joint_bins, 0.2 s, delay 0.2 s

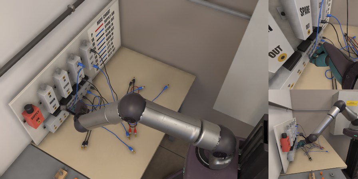R joints -5 67 -8 71 102 -36 -4, 753 -118 93, 64 -5 -77, -7 -100 0, 0, tips 15 41 125, 16 52 126, 7 45 63, -10 43 56, -22 42 51. Torso joints 791. Base. Camera 245 507 1280, 16 -57 -80, -96 -27 0

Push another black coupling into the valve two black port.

128 128 128 128 128 128 128 0 128 128 128 128 128 128 128 128 128 128 128 128 128 128 128 128 128 128 128
